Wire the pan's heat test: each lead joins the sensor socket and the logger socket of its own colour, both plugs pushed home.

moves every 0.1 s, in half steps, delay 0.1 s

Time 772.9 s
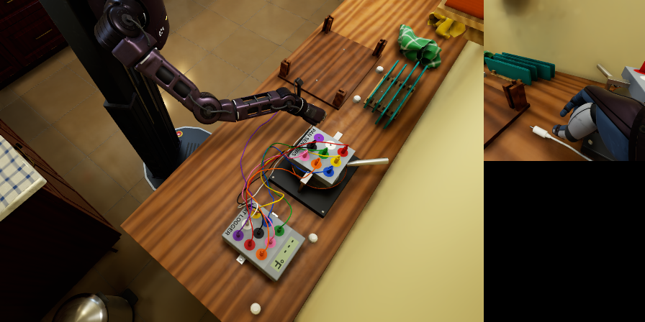C563 R569719415536579549582498443009t513524605i513554605m505537563r492534555l482533550e468677391

R500528514
R500518511501500499500
hold
hold
R499498501
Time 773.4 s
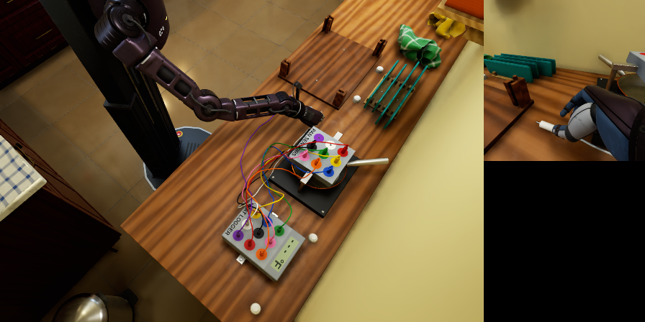C563 R569724418538576552581500441009t513524605i513554605m505537563r492534555l482533550e469678394

hold
hold
hold
R504508510500502500500
R512518517500504500500
R516520521500504500500
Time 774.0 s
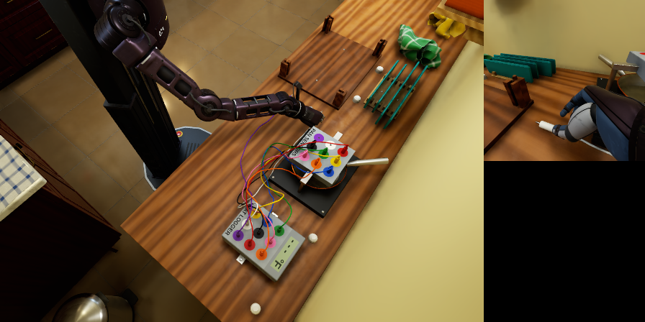C563 R570725418538576552581500441009t513524605i513554605m505537563r492534555l482533550e470677397

R515522522499504501500
R510524518
R507524513
R504520507
R500516503499500499500
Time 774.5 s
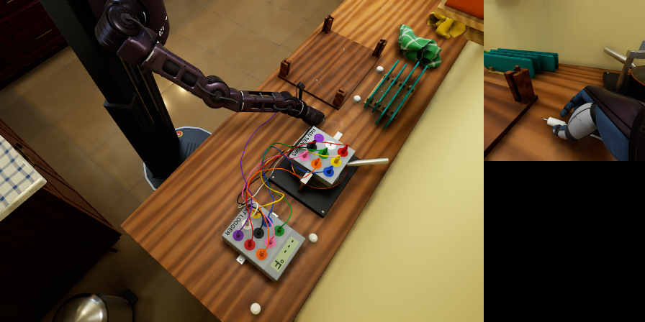C563 R574731422539577551579501439009t513524605i513554605m505537563r492534555l482533550e476672407

R499508501
R496506501
Rt498500499
hold
Rt497500499i499500500
Rt498504500i500496500
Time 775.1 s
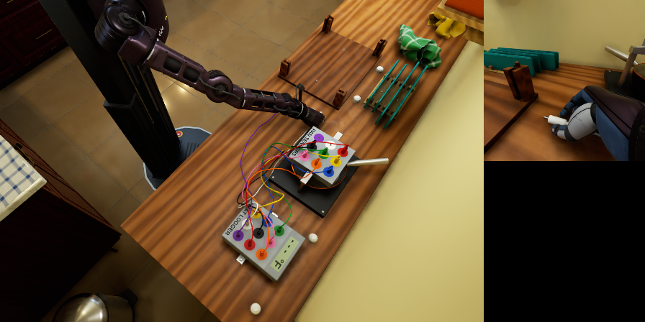C563 R574732422540577551579499439009t514524604i513554605m505537563r492534555l482533550e477671408

hold
Ri500496500
Rt498505500i500495500
Ri500495500
Rt499505500i501495500
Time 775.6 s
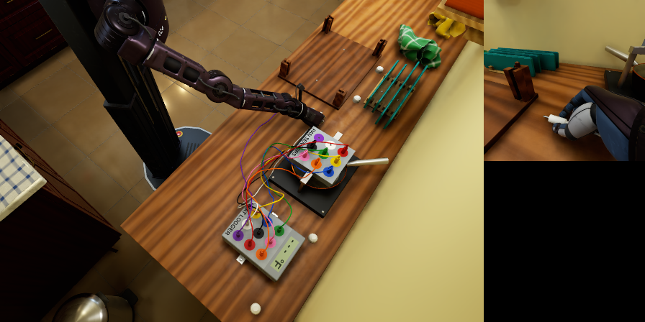C563 R574732422540577551579499439004t514527605i513550606m505537563r492534555l482533550e477671408

Rt499504499i501496499m500500499
Rt499510497i501491497m500500498r500500499l500500499
Rt500514494i502487494m500500497r500500497l501500498
Rt500515494i502487494
R497504503t500516494i503485494m500500497l501500498
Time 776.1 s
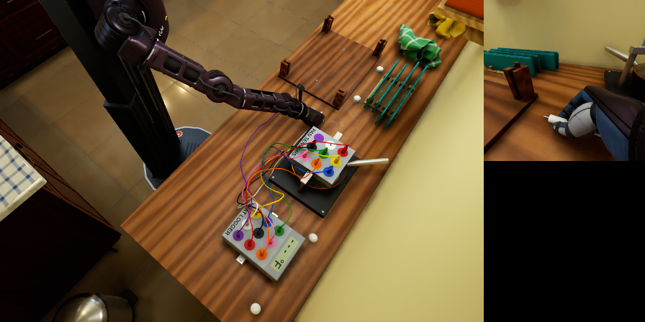C563 R574732422540577551579499439002t514529604i513549605m505537560r492534553l482533548e477671408

R497496503t500515495r500500498l500500498
R497484503m500500497r500500498
R499468501t500512496i501487495r500500498l500500498
R497462500t501508498i500491497m500500497r500500498
R496474501t501507499i500492498l500501498
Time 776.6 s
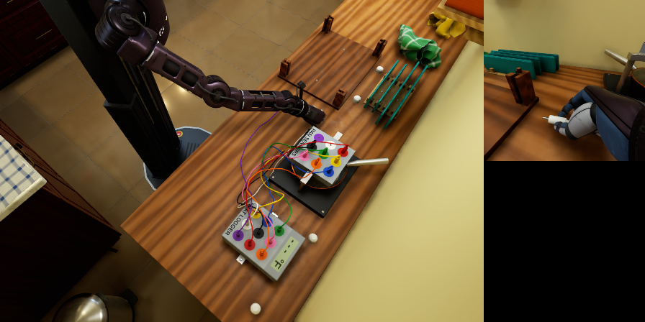C563 R574727422539577551579500439002t513529604i514549606m505537557r492533550l482533546e474674403

R497488503r500501499
Rt501508498
hold
hold
R499478496497498500500
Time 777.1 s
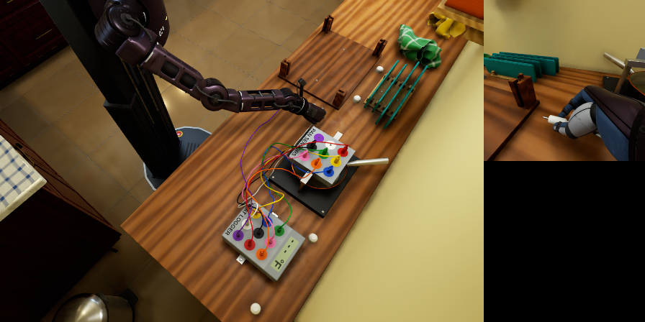C563 R573726423539577551579500439002t513528605i514549606m505537555r492534549l482534544e474675403

R497456489492496500500
R497450486482492502500
R496452487475488503500e505486466
R496450487470484505500
R495450485468482505500t502509497r499501500
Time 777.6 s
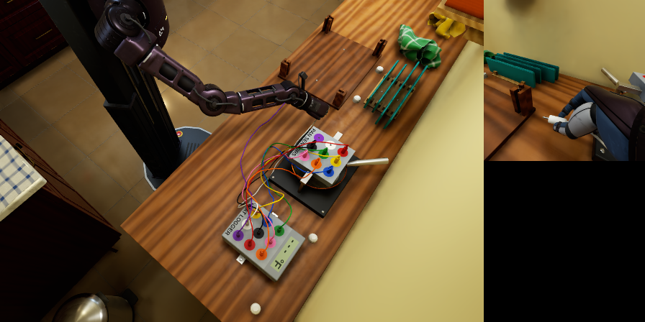C563 R573714418533586539584492447002t513528605i514549606m505537555r492534549l482534544e473673394

R494452486466482503500t502508497
R493450485466484503500t502508498
R491452483465484505500
R491454480466484506500
R490456479468482505500
